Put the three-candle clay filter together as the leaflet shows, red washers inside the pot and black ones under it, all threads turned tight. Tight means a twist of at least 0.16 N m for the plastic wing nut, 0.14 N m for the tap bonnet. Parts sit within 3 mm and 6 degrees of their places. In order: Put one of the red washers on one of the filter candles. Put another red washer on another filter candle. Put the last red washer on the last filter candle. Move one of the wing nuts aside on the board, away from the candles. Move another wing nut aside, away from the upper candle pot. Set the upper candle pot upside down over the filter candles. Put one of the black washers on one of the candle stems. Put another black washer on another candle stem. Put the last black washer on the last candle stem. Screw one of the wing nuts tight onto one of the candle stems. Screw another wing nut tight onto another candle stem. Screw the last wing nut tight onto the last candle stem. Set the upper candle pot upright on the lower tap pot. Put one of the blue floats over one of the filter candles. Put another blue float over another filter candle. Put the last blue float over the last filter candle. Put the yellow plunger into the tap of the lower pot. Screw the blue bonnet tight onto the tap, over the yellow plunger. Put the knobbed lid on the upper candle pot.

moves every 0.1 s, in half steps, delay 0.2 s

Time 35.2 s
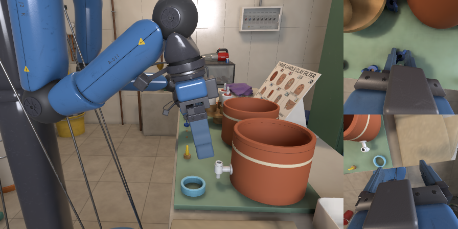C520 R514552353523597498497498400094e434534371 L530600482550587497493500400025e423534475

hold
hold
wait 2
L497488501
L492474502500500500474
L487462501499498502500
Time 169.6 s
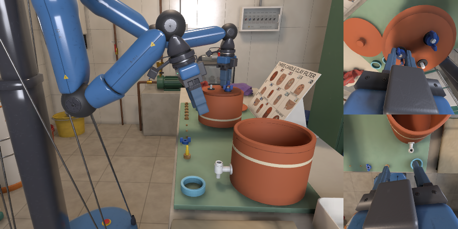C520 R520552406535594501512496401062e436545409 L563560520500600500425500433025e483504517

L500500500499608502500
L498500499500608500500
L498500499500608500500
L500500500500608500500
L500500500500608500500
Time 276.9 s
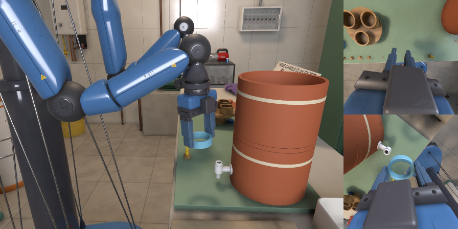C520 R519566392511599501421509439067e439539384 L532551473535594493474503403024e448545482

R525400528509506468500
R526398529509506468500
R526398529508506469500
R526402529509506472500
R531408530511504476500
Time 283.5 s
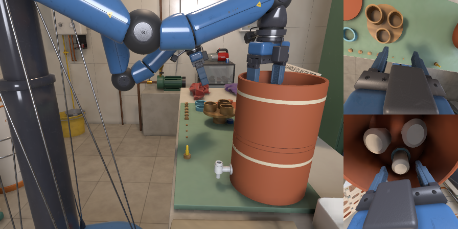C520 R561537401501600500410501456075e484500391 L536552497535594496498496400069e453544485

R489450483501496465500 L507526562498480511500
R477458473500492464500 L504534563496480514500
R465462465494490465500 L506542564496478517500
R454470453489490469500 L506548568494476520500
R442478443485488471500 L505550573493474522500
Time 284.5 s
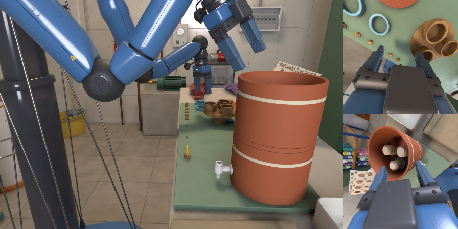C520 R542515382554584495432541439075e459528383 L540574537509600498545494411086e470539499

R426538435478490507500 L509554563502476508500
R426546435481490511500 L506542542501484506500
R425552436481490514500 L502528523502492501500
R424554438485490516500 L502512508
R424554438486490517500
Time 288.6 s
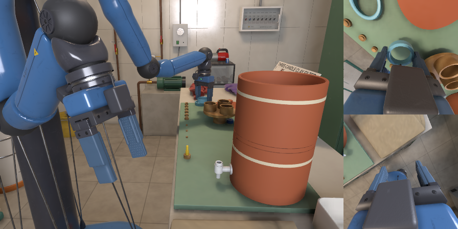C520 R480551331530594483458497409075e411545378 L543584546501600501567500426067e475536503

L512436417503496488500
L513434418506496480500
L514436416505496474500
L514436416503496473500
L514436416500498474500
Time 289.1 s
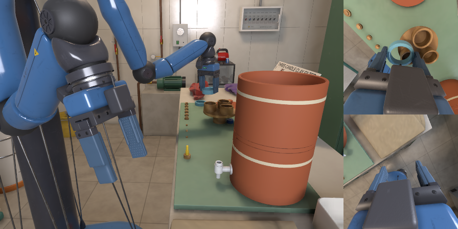C520 R481551331530594483458497409075e411545378 L546567523510599504570496429067e471539494

L517436416498498475500
L517436416495498475500
L515434414494498477500
L513434415491498477500
L514432413488500478500
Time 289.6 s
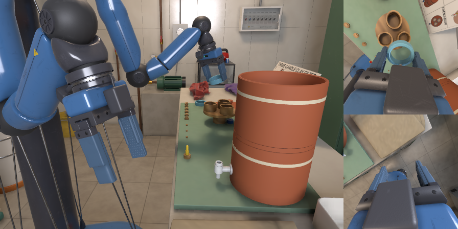C520 R480551331530594483458497409075e411545378 L550549500535594506569479431067e467541487

L514432413487500480500
L514434413484500480500
L514434413484500480500
L514434413483500482500
L512436412481502485500
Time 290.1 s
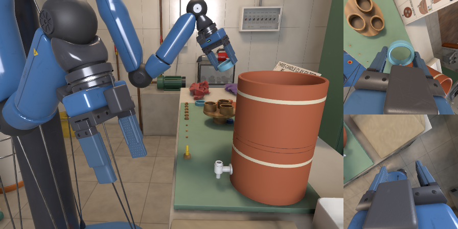C520 R480551331530594483458497409075e411545378 L554530475553585497563458435067e471540481

L510440411482504488500
L509450406481502492500
L508470400481502500500
L508486397484504506500
L507500395487504513500
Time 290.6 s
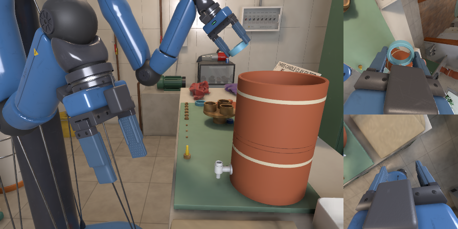C520 R480551331530594483458497409075e411545378 L557513450563576483556440443067e479536472

L507508395489502517500
L507512395492502519500
L504512395494502520500
L504512395496500521500
R500500500 L506512396500500522500
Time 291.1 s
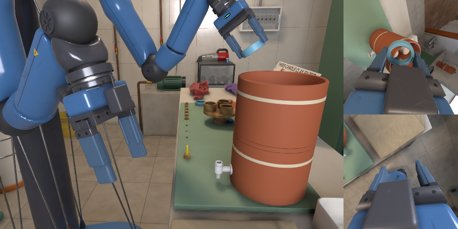C520 R481551331530594483458497409075e411545378 L560513421553580473563441449067e486530459

L505514398504500524500
L504514400506498523500
L503518411510498525500
L502520427512498525500
L500520452511500519500
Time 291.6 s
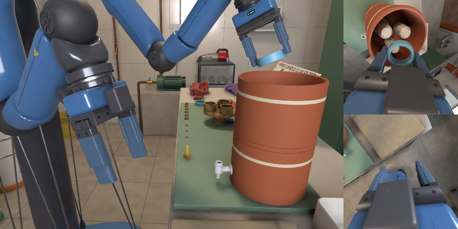C520 R481551331530594483458497409075e411545378 L561517392534590475575457449067e494518443

L499516476508500513500
L500510493
hold
hold
hold
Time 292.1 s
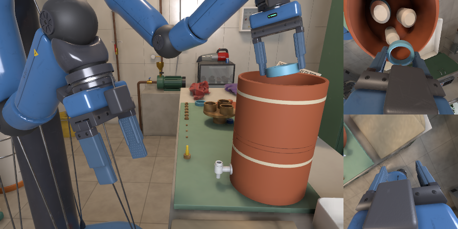C520 R481551331530594483458497409075e411545378 L561522380520597483581474447067e498507434

L498502503502500501500
L497506505
L493510507
L492514509501500503500
L494528506506500509500
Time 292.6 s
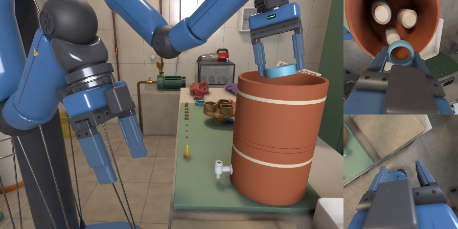C520 R481551331530594483458497409075e411545378 L561523380520597484581475447067e498508435

L498544503513500516500
L500550500519500522500
L501548498522500524500
L501544498515500517500
L500538500507500507500
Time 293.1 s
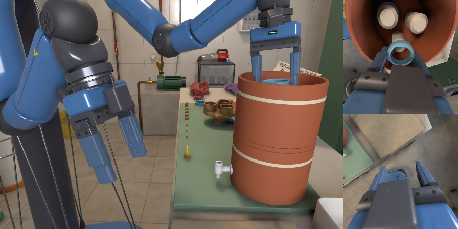C520 R480551331530594483458497409075e411545378 L560532382508599493583489445067e499505434

L499528502
L497520501
hold
L500504500
hold
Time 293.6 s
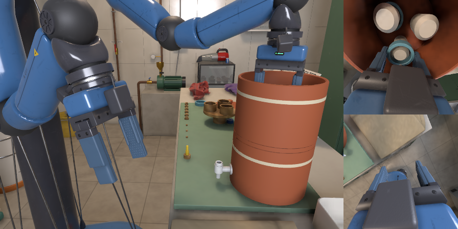C520 R481551331530594483458497409075e411545378 L560542381500600501583500445067e501501432

L500500500
L499500502
L499514502
L500528500
L500542500
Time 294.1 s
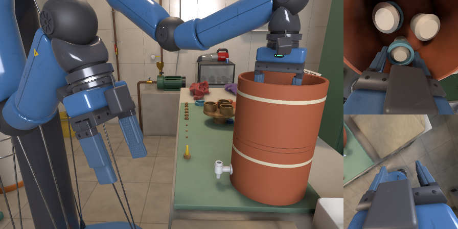C520 R481551331530594483458497409075e411545378 L560542381500600501583500445067e501502432

L500552500
L500552500
L500544500
L499532502
L497520501500500500510
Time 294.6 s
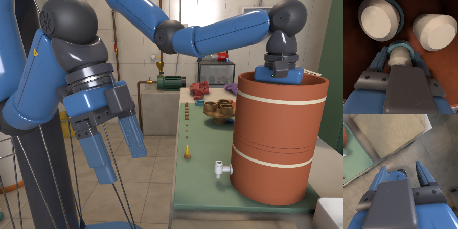C520 R481551331530594483458497409075e411545378 L560554381500600501583501445067e500504433

L500508500500500500508
hold
L500498500
hold
hold
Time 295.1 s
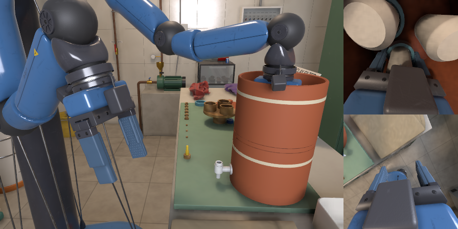C520 R481551331530594483458497409075e411545378 L560559381500600501583501445067e500505433

hold
hold
L500486500
L500468500
L500444500
L499424502
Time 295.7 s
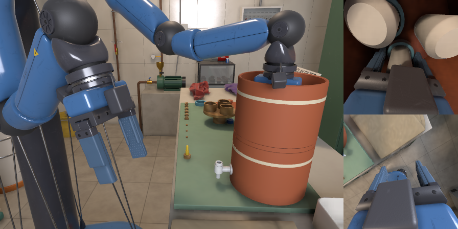C520 R481551331530594483458497409075e411545378 L560557381500600501583501445075e500505433

L500412500498500499500
L501408498495502497500
L504418498487502487500
L508432503481502478511
L514440519480506472500
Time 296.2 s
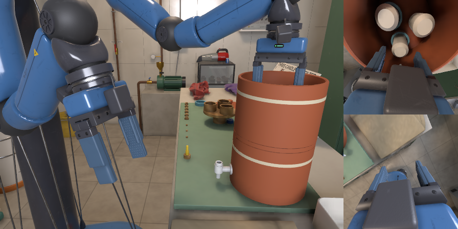C520 R481551331530594483458497409075e411545378 L560535381503600497583496444075e501502432

L524444537483512472500
L532460561490520475500
L538472580499526476500
L542478590504528476500
L541482594508528477500
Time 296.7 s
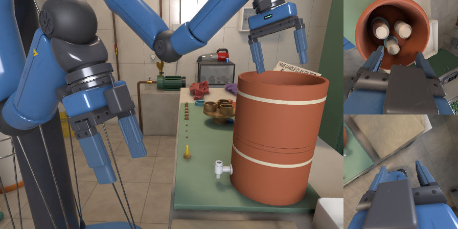C520 R480551331530594483458497409075e411545378 L566520391526595481571468437086e499511440

L533486596510526478500
L520488597511526479500
L509492599514526478500
L501496601517524478500
L498498602519524479500
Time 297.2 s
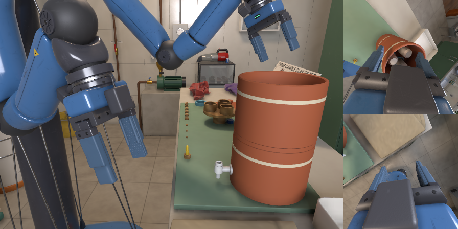C520 R481551331530594483458497409075e411545378 L575516418541589479543461418086e499519454

L497498603522524481500
L495500602524522482500
L495502602524522485500
L494506601527522489500
L492512600529522493500
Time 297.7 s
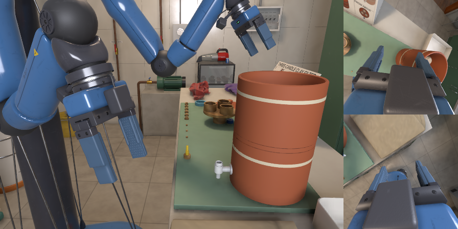C520 R481551331530594483458497409075e411545378 L573516447554583485516473405086e494528468

L487524597530520498500
L485534593529520503500
L483542592529522507500
L481544591528524509500
L481548588527524510500
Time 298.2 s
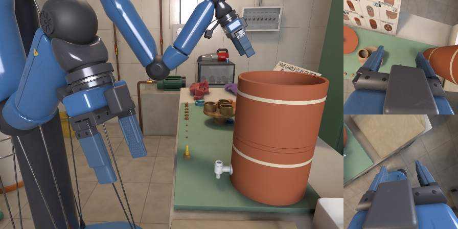C520 R481551331530594483458497409075e411545378 L570522474554584496494499400086e487533479

L479548587525522514500
L478546588523522515500
L478548588522524517500
L479548587521526519500
L479546587518526519500
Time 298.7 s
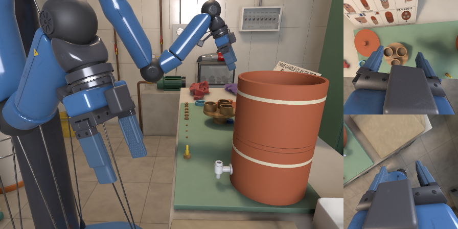C520 R481551331530594483458497409075e411545378 L564535499543590505470520407086e481536487

L478546588516526520500
L479546587512528522500
L477546586509528523500
L477546586507528522500
L477546583503528521500
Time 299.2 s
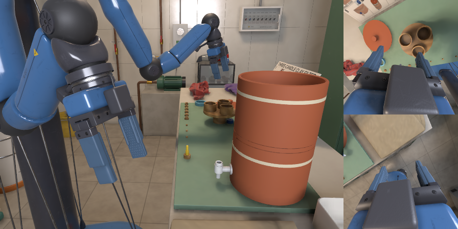C520 R481551331530594483458497409075e411545378 L559549523527596509442523422086e479536495

L478544581499528523500
L477542578496528524500
L478540577495528523500
L480542578495528516500
L481544583496528509500
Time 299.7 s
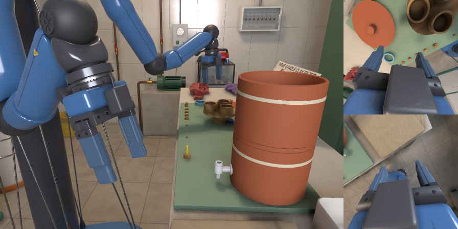C520 R481551331530594483458497409075e411545378 L552562546507600503419507441086e483532505

L479546587499530504500
L481546588502532501500
L483544584501530498500
L485540578501528498500
L489530560501522498500
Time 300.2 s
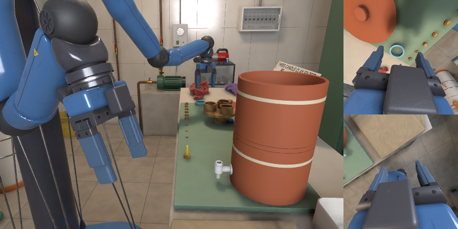C520 R481551331530594483458497409075e411545378 L547575569500600499406500467086e486526518

L494518539503514499500
L498508518
hold
hold
hold
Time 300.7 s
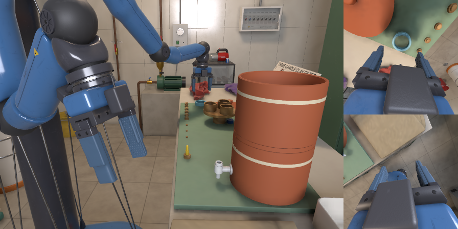C520 R481551331530594483458497409075e411545378 L544581581500600500402500481086e487521526

R500500500 L500500500
R500510500e500510500 L500510500e500510500
R500526500e500526500 L500526500e500526500
R500538500e499538502 L500538500e500538500
R500540500e500540500 L500538500e500540500
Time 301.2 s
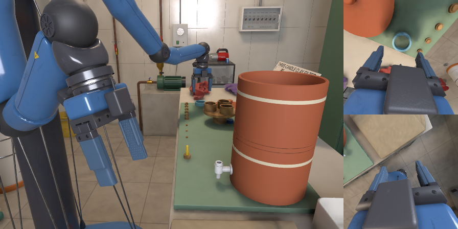C520 R481553331530594483458497409075e411545378 L544582581500600500402500481086e487522525

R500532500e501536498 L500532500e500536500
R500516500e501522498 L500518500e500522500
hold
hold
hold
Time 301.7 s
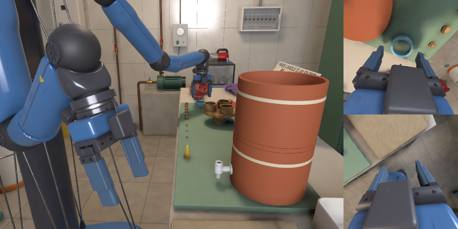C520 R481561331530594483458497409075e411555378 L544591581500600500402500481086e487531525

hold
L498512499
L497524498
L496536499
L496540499
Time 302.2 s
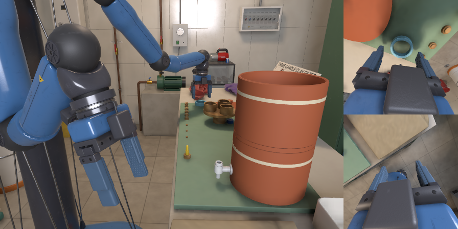C520 R481561331530594483458497409075e411554378 L544592581500600500402500481086e487531525

L498532499
L498520499
hold
hold
L500500500498500499477
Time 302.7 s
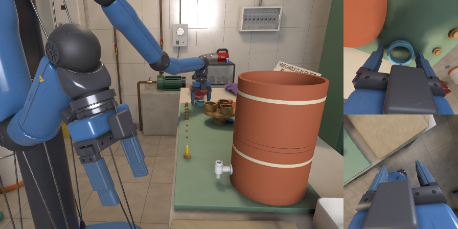C520 R481561331530594483458497409075e411554378 L544600581500600500402500481086e486531525

L500500500
hold
hold
hold
hold
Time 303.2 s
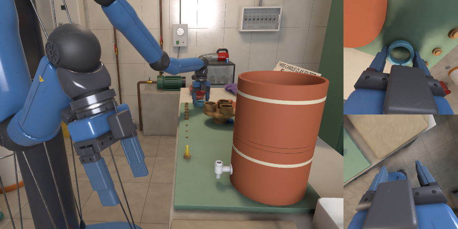C520 R481561331530594483458497409075e411554378 L544600581501600500402501481067e486531526

L500498500499500502496
L500488500
L499476497500502500500
L503460485501506498500
L505446467500510500500
L509440446499514502500
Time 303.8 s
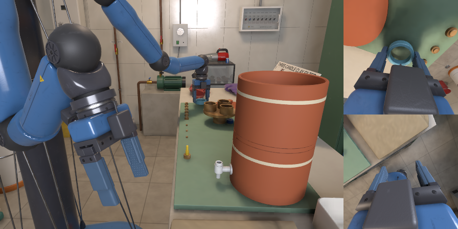C520 R481561331530594483458497409075e411554378 L544597580500600499402500482067e486531525

L513440429499520502500
L515440419500524500500
L514440416500526500500
L515442419503524495500
L517446423508524488500
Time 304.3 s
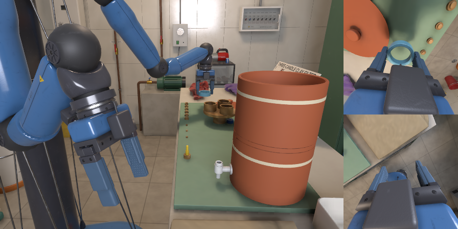C520 R481561331530594483458497409075e411554378 L547580563501600500400501499067e484537516

L519446424512524482500
L520444422513524477500
L521442421513524477500
L522440419513524477500
L522440416511526476500
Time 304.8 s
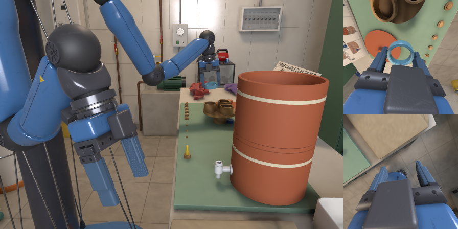C520 R481561331530594483458497409075e411554378 L552564541517598509404515523067e480544504

L522440416510526478500
L522438416509526479500
L521438413507524478500
L521440413506524480500
L521438413506526480500
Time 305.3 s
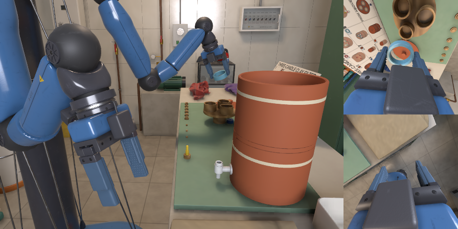C520 R481561331530594483458497409075e411554378 L558547518540591512417530547067e477547494

L521438413505526482500
L519438412503524481500
L518438414502524482500
L519436412502526482500
L519436412502526482500
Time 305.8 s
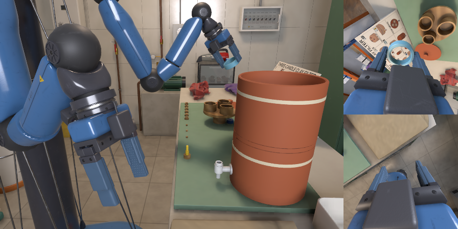C520 R481561331530594483458497409075e411554378 L563530493558581505437541566067e480546487

L518440411503524485500
L517446408503524488500
L518456407501524491500
L517472401502524497500
L515488397503526502500
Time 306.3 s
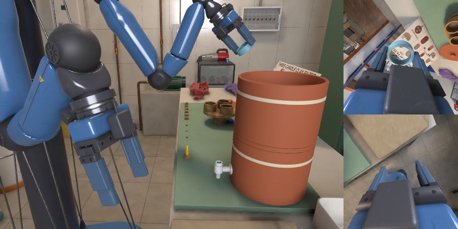C520 R481561331530594483458497409075e411554378 L569514468569572492461546580067e489542478

L515500397503526507500
L516508396503524509500
L514510394507524512500
L511510395508524513500
L513512396510524514500
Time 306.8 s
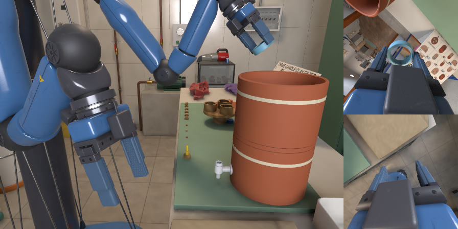C520 R481561331530594483458497409075e411554378 L573513439562576480479541589067e496536466

L513512396511524517500
L512512398512524518500
L511512400514524519500
L510512408516522520500
L509512417518520524500
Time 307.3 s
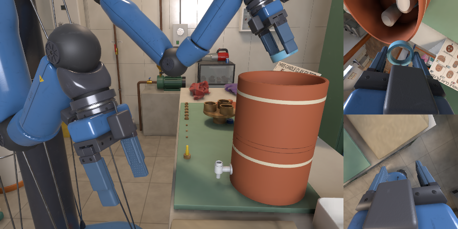C520 R481561331530594483458497409075e411554378 L577516410543587477495528596067e503525452

L505514434519518526500
L501516451519514526500
L501516469518508524500
L498514484515504522500
L498506496508502513500
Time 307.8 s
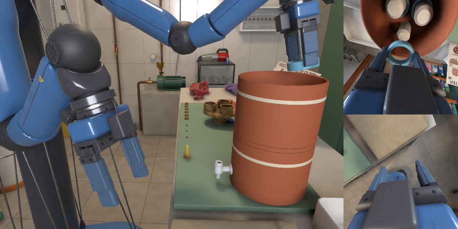C520 R481561331530594483458497409075e411554378 L579520391518598488506511599067e510505438

L499500502
hold
L499500502
L500500500498500499500
L501496498496500495500
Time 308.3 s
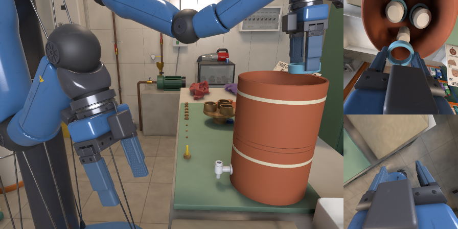C520 R481561331530594483458497409075e411554378 L578522390510599493507506600067e513496435

L503494499494500491500
L500494500
hold
L499502502502500504500
L499506502504500505500
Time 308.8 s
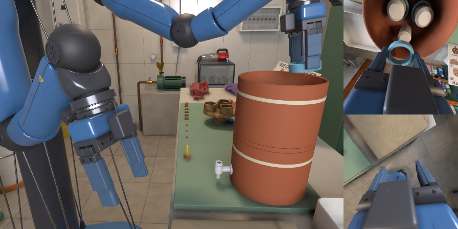C520 R481561331530594483458497409075e411554378 L579521389514598490508509599067e512500436

L499504502
L497502501
hold
hold
L499502502498500499500
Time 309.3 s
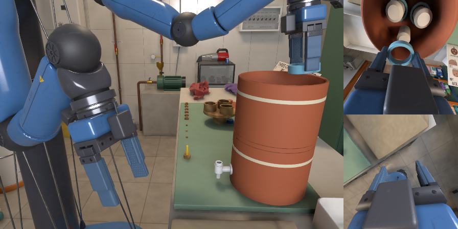C520 R481561331530594483458497409075e411554378 L578522390512599492507507599067e512499435

L496508502498500496500
L496516502504498505500
L496522502512498518500
L499530502513500520500
L500540500510500514500
